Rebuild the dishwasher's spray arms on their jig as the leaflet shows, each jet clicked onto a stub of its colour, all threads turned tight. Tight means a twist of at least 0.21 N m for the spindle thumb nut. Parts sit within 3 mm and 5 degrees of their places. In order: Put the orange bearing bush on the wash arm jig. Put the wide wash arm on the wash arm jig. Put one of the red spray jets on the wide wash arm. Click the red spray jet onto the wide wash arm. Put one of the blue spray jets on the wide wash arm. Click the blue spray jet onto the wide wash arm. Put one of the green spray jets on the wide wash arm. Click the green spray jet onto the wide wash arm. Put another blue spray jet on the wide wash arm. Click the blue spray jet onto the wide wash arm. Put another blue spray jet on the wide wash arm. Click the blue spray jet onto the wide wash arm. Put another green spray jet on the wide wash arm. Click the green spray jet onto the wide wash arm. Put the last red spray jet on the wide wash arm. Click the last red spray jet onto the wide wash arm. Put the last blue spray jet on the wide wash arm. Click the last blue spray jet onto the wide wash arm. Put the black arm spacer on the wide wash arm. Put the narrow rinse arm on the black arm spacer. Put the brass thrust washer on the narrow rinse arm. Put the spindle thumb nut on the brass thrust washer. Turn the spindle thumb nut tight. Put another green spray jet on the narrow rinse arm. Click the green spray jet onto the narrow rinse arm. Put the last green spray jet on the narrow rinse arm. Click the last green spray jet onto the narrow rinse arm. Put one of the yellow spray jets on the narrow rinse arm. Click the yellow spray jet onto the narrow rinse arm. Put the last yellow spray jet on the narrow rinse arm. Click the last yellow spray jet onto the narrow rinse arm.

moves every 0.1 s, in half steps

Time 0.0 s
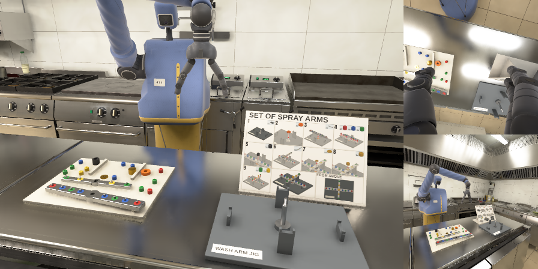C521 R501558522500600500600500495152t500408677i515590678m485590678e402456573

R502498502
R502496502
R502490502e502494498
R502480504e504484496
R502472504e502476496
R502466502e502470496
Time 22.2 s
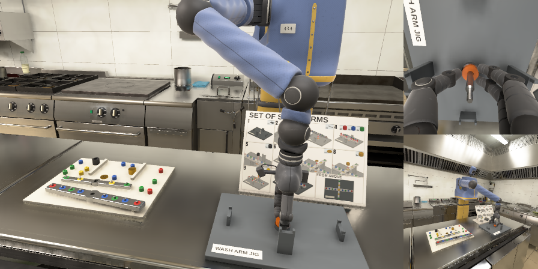C521 R561628422500600499522500598032t500469676i515524678m485522678e497491495

R477470508t500492500i500511500m500511500
R452466515t500491500i500513500m500514500
R427468521t500495500m500512500
R407474525502502500500
R399480528e434484540
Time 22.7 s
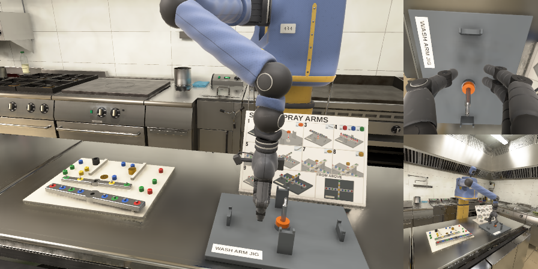C521 R542621426500600500522500597055t500460676i515538678m485538678e484486502

R395482527500504500500e432482542
R397482526
R395484529500504502500
R396488531502504502500
R395486529502504500500
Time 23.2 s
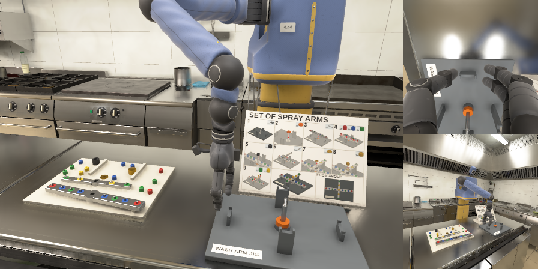C521 R514617433500600500525500597055t500460676i515538678m485538678e465482515

R395488529500504500500e446492550
R395490527e451490547
R397490526500504502500
R397490526
R397496528500504500500
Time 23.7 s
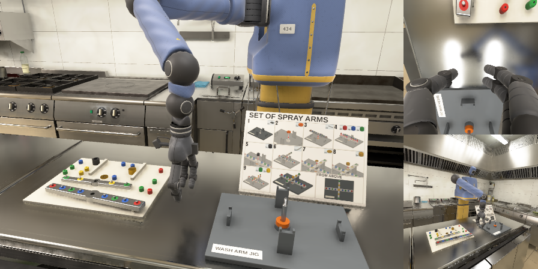C521 R485616440500600500529500596055t500460676i515538678m485538678e451479530

R395496529500504500500e461502545
R395500529e470500538
R395502529500504502500e474506535
R397504528e474510535
R397504526500504500500e475508533
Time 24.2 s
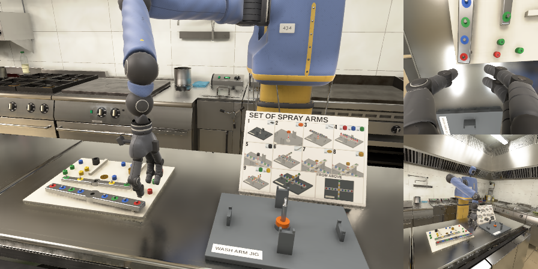C521 R459616446500600500531500595055t500460676i515538678m485538678e441479542

R397508528e481510528
R395508529500504502500
R395508527498504502500
R397510528e482534527
R397510528500504502500e489540520
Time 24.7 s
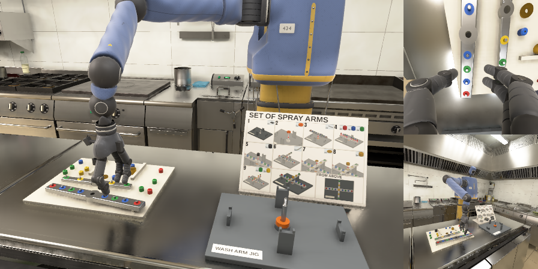C521 R427620454501600500534500594055t500460676i515538678m485538678e435482551

R405512527e495532507
R421514522e502522500
R442510516
R462510513
R479512510
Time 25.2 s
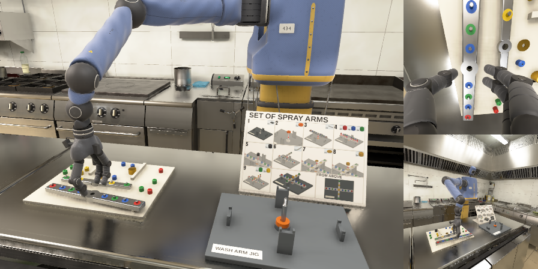C521 R410624458500600500536499593055t500460676i515538678m485538678e433487554

R489510504
R496504503
hold
hold
hold
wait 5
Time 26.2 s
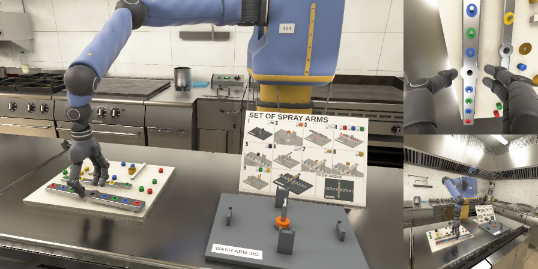C521 R408626459500600500536500593055t500460676i515538678m485538678e434488554

R506504497497498496500
R509510492497494494500
R506518497
R504520499
R504518501
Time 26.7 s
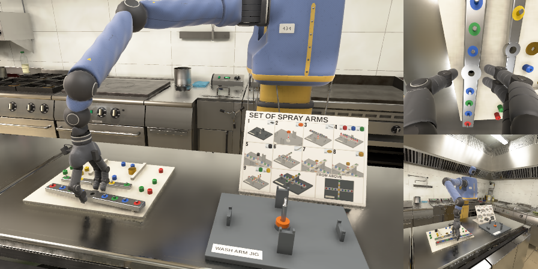C521 R409630457502600499533500594055t500460676i515538678m485538678e435491552

R502510502
hold
R503498504
hold
hold
